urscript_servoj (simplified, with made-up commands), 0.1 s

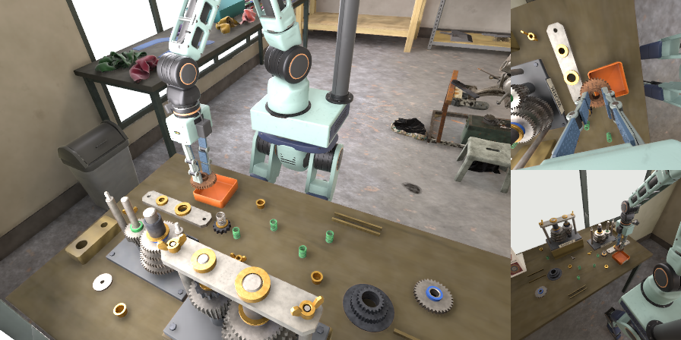R joints 27 13 14 126 -5 40 -100, 391 -88 119, 1 0 -100, -100 -1 -1, 29. Torso joints 404. Base. Camera 855 392 649, -64 -42 -64, -50 87 -7
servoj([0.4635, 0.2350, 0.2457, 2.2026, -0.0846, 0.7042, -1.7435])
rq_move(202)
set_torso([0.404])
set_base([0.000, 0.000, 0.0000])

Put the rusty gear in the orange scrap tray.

servoj([0.4681, 0.2177, 0.2423, 2.3158, -0.0874, 0.6140, -1.7431])
rq_move(252)
set_base([0.000, 0.000, -0.0001])
